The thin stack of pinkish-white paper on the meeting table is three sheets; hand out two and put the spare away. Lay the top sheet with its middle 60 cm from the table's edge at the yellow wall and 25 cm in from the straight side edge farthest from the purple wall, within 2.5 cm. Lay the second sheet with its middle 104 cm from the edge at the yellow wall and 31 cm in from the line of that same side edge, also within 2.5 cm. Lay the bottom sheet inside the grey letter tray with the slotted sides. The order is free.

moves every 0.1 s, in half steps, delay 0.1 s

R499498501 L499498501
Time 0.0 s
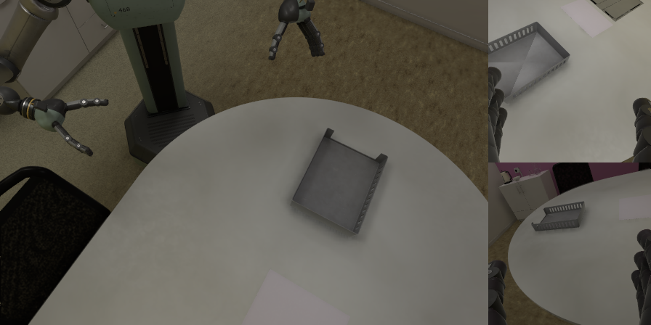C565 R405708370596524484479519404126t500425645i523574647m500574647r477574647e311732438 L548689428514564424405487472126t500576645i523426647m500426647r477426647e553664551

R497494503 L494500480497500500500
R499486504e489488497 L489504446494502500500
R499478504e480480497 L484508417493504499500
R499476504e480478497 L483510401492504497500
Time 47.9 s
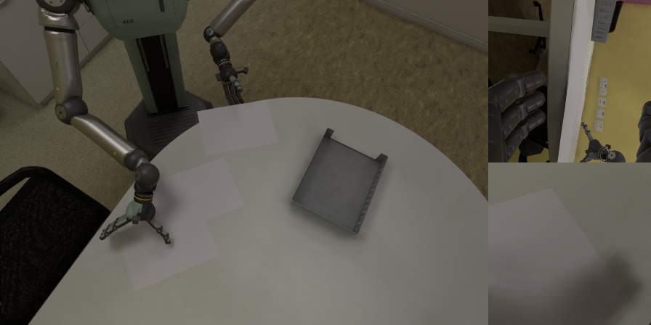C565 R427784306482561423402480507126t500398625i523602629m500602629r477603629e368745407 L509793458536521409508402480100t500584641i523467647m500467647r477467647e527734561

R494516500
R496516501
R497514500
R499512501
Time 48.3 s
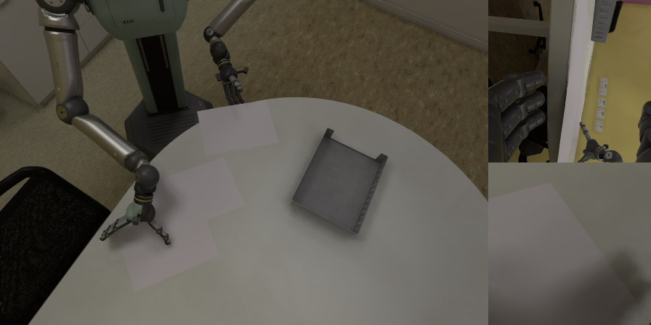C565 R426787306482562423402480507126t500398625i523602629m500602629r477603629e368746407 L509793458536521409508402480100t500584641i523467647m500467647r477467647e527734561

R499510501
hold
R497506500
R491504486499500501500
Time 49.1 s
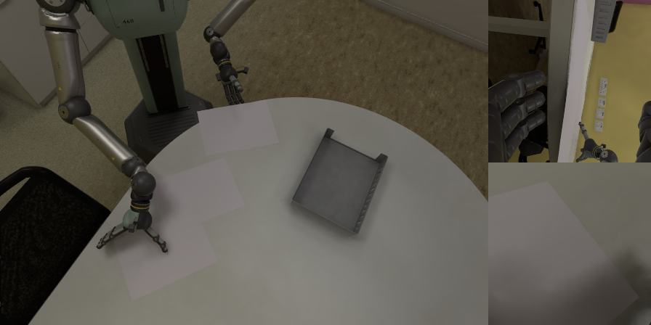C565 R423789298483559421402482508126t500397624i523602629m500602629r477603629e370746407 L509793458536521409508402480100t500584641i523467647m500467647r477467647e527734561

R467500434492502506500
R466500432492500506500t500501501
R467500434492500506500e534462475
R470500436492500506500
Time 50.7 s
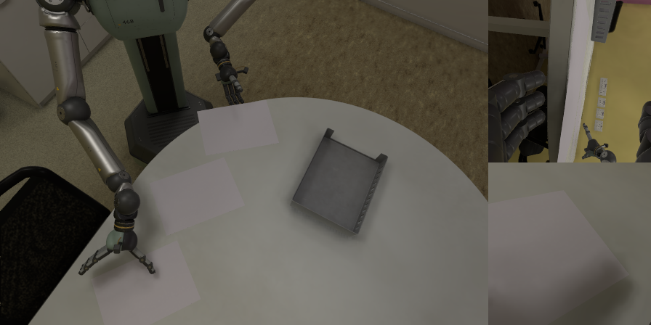C565 R418781282489552416403478499126t500397625i523602629m500602629r477603629e373740402 L509792458536521409508402480100t500584641i523467647m500467647r477467647e527734561

R545502576508476500500
R545500576508478500500
R548502576508478500500
R548502576510478501500
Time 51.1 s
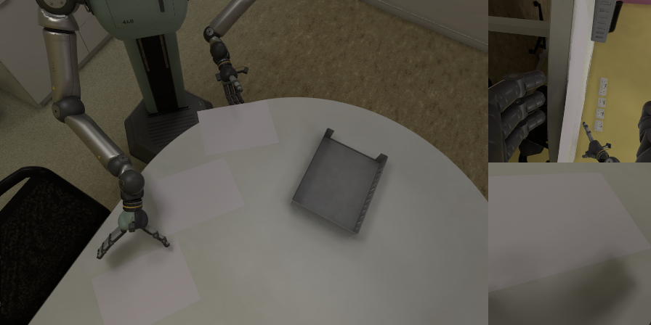C565 R428782298503558419404478480126t500397625i523602629m500602629r477603629e363748410 L509792458536521409508402480100t500584641i523467647m500467647r477467647e528734561

R550504578510478501500
R550504578508478500500
R550504578508478500500e497522528
R551504576511478500500e503522528
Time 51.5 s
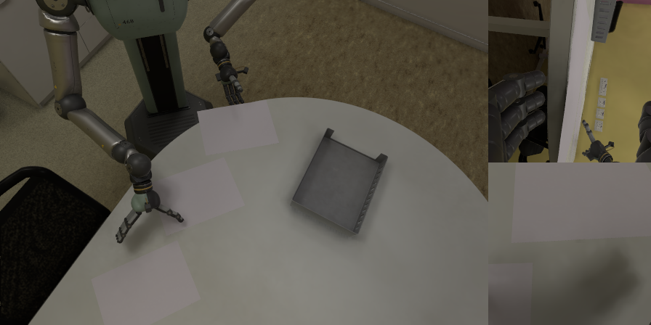C565 R440783316516563424410479463126t500397625i523602629m500602629r477603629e361755417 L509793458536521409508402480100t500584641i523467647m500467647r477467647e528734561

R550504575511478500500
R547504572508478500500
R542504565507480501500
R527502541506488500500
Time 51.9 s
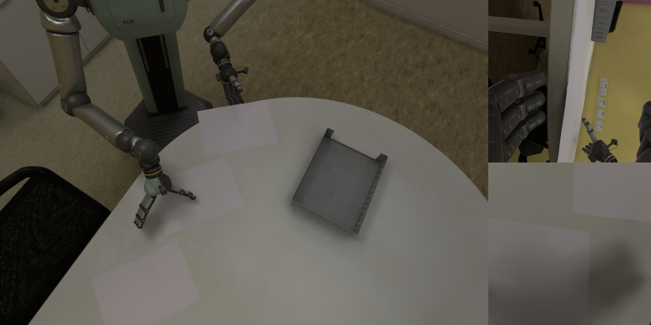C565 R451784332528568433417482447126t500397625i523602629m500602629r477603629e362760423 L509793458536521409508402480100t500584641i523467647m500467647r477467647e528734561

R509500514
hold
hold
R499508501
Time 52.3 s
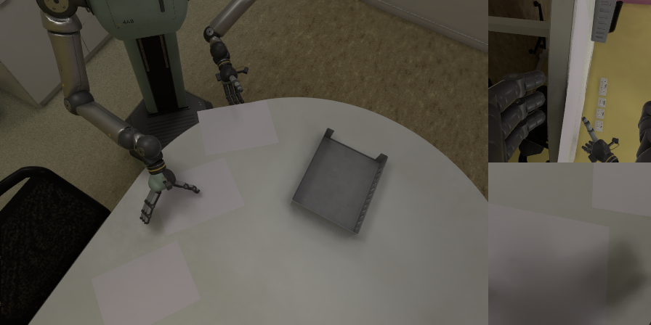C565 R454784335530570435419483444126t500397625i523602629m500602629r477603629e364761426 L509793458536521409508402480100t500584641i523467647m500467647r477467647e528734561

R497516503
R496518501
R497514500
R499512501
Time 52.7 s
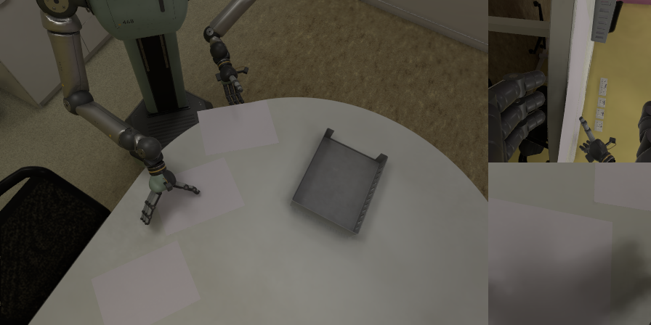C565 R454788335530570435419483444126t500397625i523602629m500602629r477603629e364761426 L509793458536521409508402480100t500584641i523467647m500467647r477467647e528734561

R499510501
hold
R501504501t500501500
R514504506e501492487
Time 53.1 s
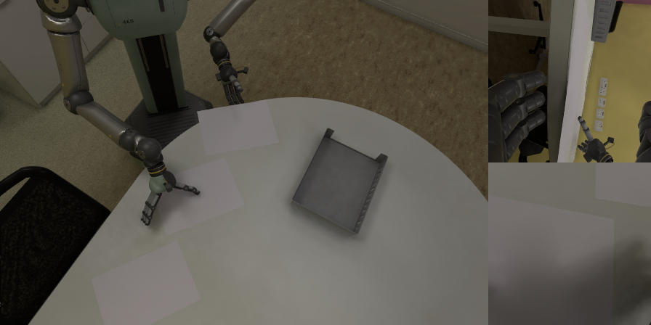C565 R454789335531570435419484444126t500397625i523602629m500602629r477603629e364762427 L509792458536521409508402480100t500584641i523467647m500467647r477467647e528734561

R530504513497500503500
R545502517496500501500
R558504521
R565502523496500501500
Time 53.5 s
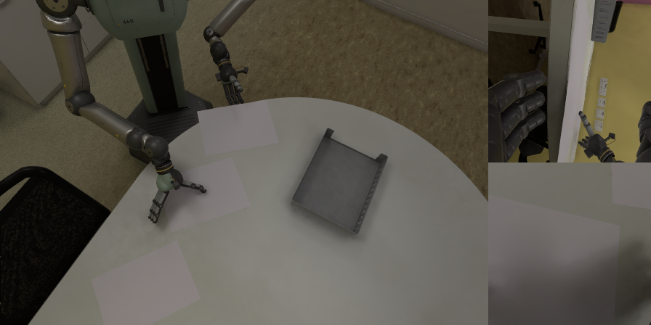C565 R463789338532569435419484444126t500398625i523602629m500602629r477603629e368760424 L509793458536521409508402480100t500584641i523467647m500467647r477467647e528734561

R566502524
R565502523494500503500
R558502521e540480480
R545504517e531484483
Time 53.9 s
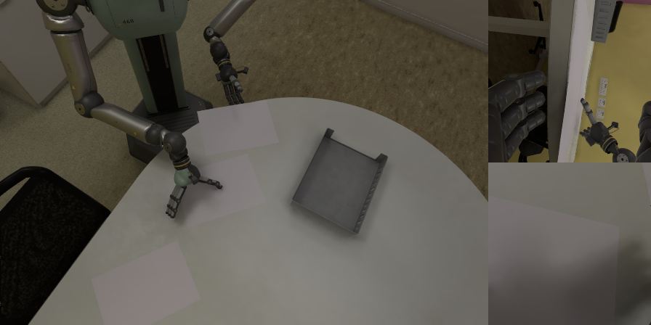C565 R476789342532567433418484445126t500398625i523602629m500602629r477603629e375758422 L509793458536521409508402480100t500584641i523467647m500467647r477467647e528734561

R531504511
R516504507
R504500504497500503500
R500480503t500499500
